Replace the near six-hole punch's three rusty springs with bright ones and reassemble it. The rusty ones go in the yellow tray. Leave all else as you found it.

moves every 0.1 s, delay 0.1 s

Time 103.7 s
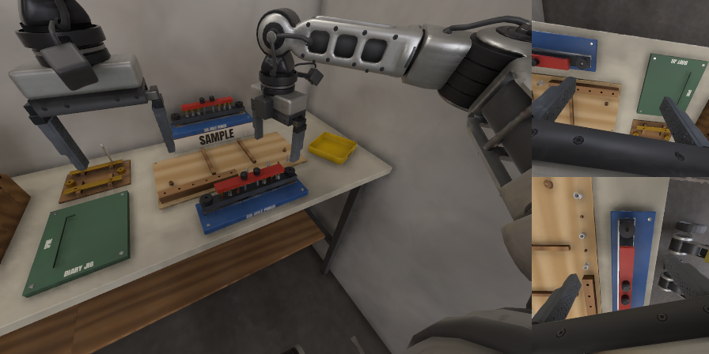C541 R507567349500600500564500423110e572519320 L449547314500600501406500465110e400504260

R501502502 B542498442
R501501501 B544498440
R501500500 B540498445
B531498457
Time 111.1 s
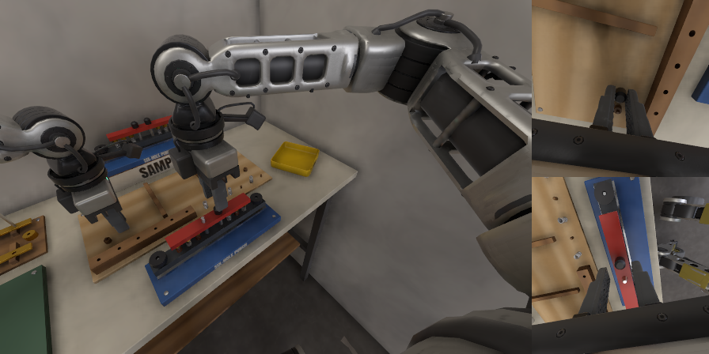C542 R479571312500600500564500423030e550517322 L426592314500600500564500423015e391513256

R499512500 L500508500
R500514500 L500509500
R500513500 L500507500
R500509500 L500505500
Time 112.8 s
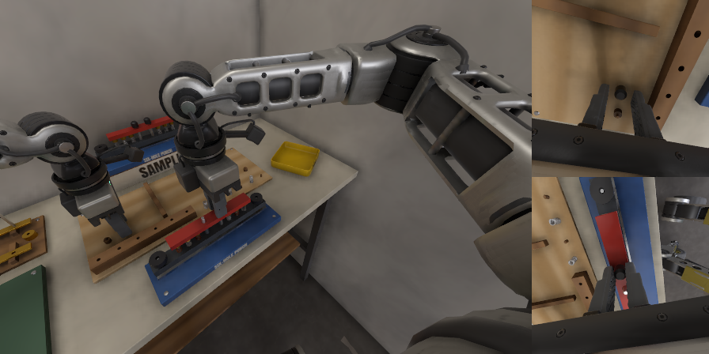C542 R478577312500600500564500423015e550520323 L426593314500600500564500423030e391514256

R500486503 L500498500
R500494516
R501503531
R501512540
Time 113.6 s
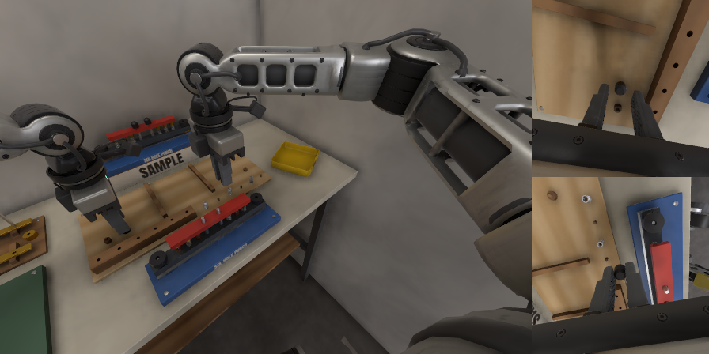C542 R479577334500600499564499423015e550522323 L426591314500600500564500423030e391513256

R501523543 L525478498500500500508
R501522538 L536474498
R500519532 L544475497
R500513523 L548478496e523483515
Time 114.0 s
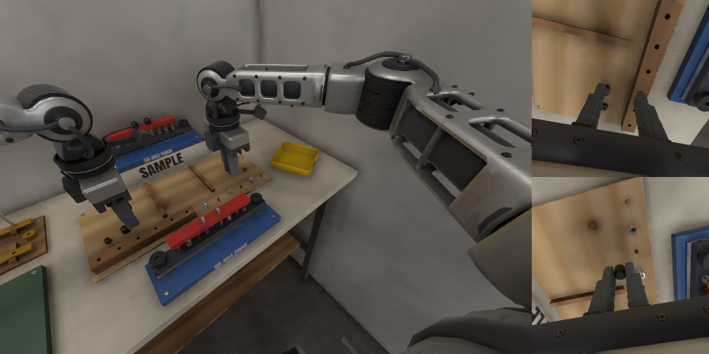C542 R480587352500600499564499423015e546529324 L436583313500600500564500423038e394508258

R500508513 L549481496e526483516
R500503506 L551485497
L550489497
L546495497
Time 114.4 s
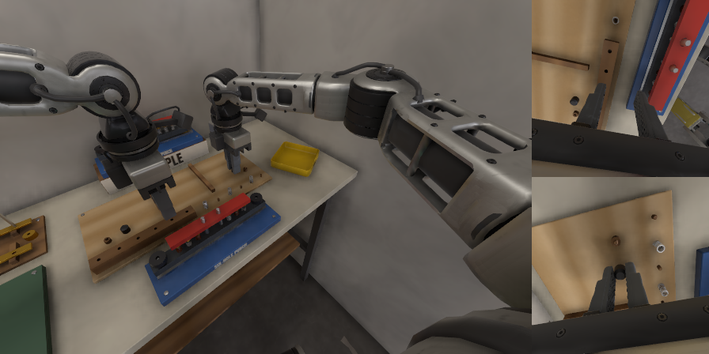C542 R480591359500600500564500423015e542531323 L457574312500600500564500423038e405502265

L539501497
L526506498
L514507499
L505505500
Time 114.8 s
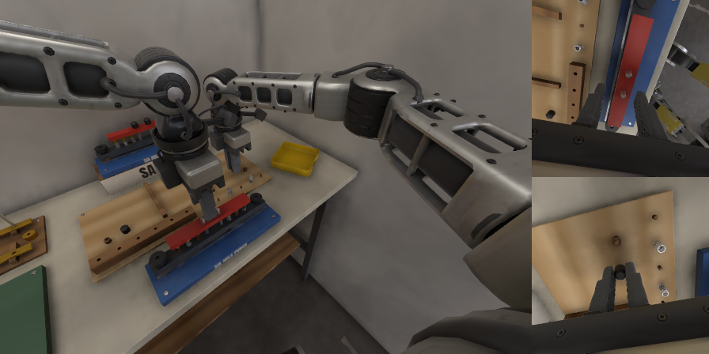C542 R480591359500600500564500423015e542531323 L474574310500600500564500423038e416501271

hold
hold
L500500500
R500501500 L500501500
R500505500 L500506500
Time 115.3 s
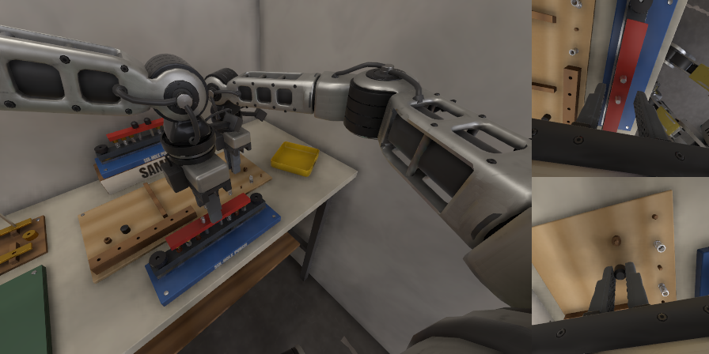C542 R480591359500600500564500423015e543531323 L475575310500600500564500423038e417501272

R500508500 L500512499
R500509500 L500514499
R500507500 L500513500
R500505500 L500508500
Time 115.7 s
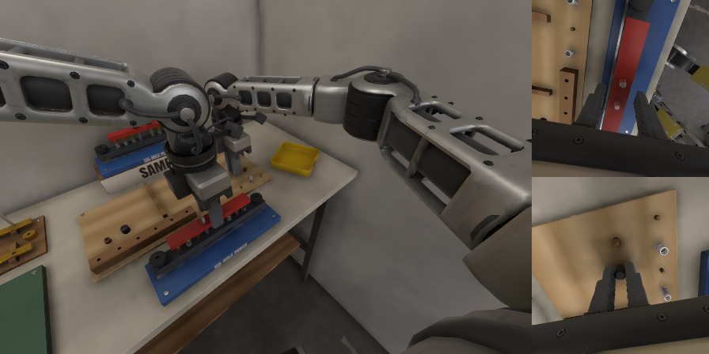C542 R480594359500600500564500423015e542532323 L475580310500600500564500423038e417503273

R500503500 L500504501
hold
hold
R500500500500500500515 L500500500500500500462
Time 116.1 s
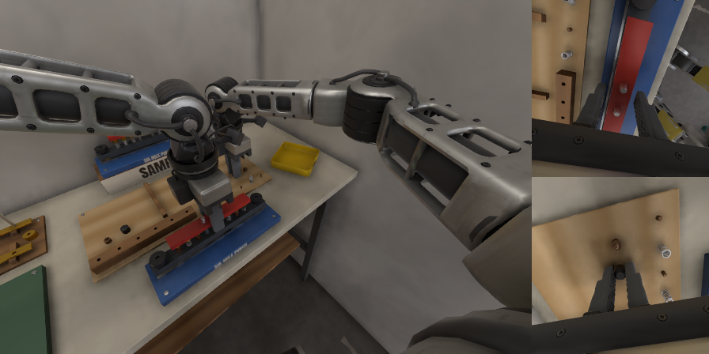C542 R480595359500600500564500423015e542533323 L475582310500600500564500423038e417505274

hold
hold
hold
hold
R500497500 L500497500
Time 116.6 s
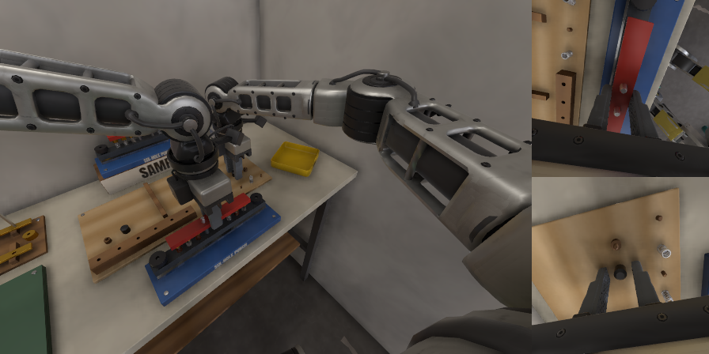C542 R480595359500600500564500423030e542533323 L475582310500600500564500423023e417505274

R500493500 L500495500
R500489500 L500491500
R502486499 L500488500
R513483496 L500486500e501491496
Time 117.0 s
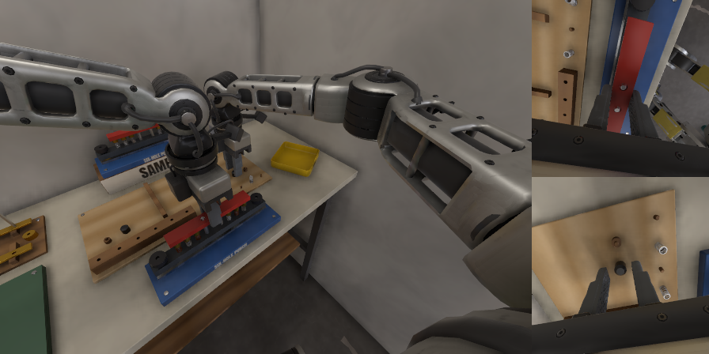C542 R480592359500600500564500423030e543532323 L475579310500600500564500423023e417504273

R526480493500500500492e530485502 L500486500
R537480490 L500490500
R543483488
R546486488
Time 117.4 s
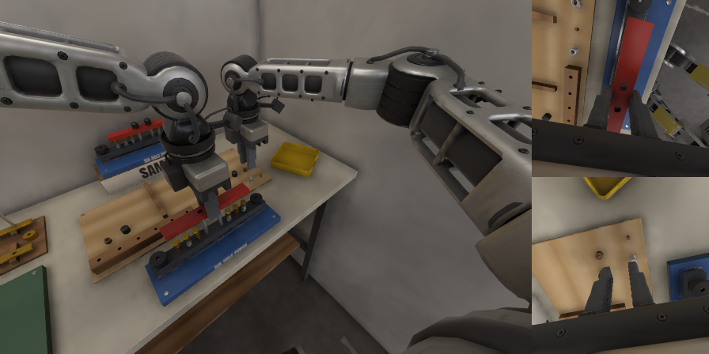C542 R492584355500600500564500423022e554526324 L475575310500600500564500423023e417501272

R546488488 L499500502
R543491488 L491498511
R536495490 L481498522
R525500493 L474504530
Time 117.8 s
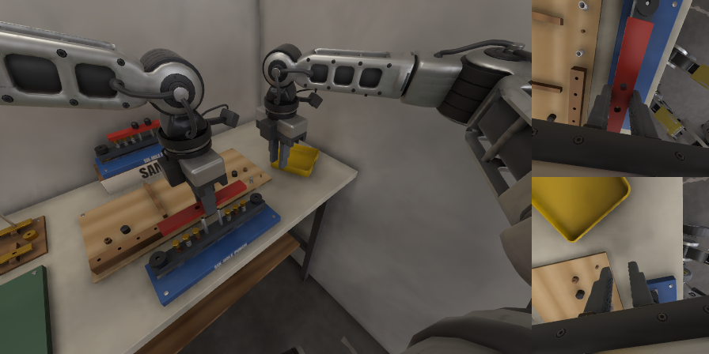C542 R511579350500600501564501423022e575524320 L473574313500600500564500423023e417501272

R515502496 L472512532
R507502498 L472519532
L473522531
L476524528
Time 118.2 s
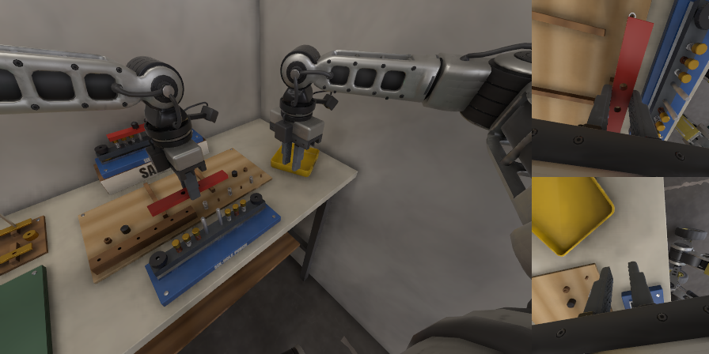C542 R517580348500600500564500423022e582525317 L461580327500600500564500423023e415508274

L479523524
L485518519
L490513513
L495510506
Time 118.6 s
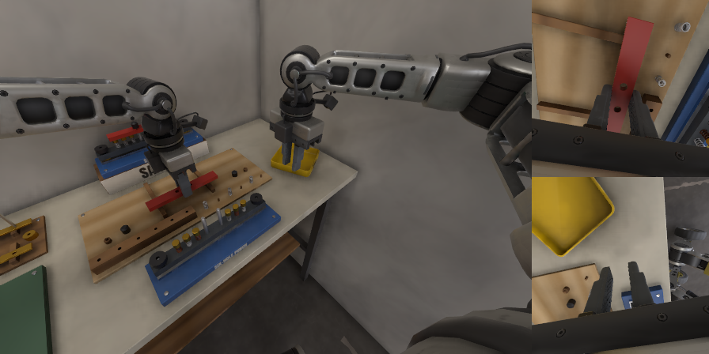C542 R517580348500600500564500423022e582525317 L453589337500600500564500423023e416517277

L498509501
L500507500
L501505500
L501503500
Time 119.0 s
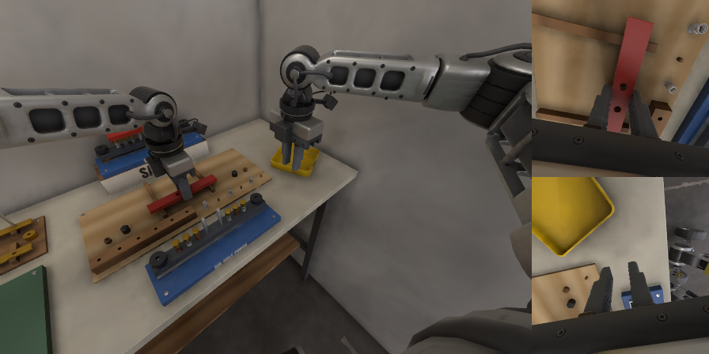C542 R517580348500600500564500423022e582525317 L452593338500600500564500423023e416519278

L500502500500500500515
hold
hold
hold
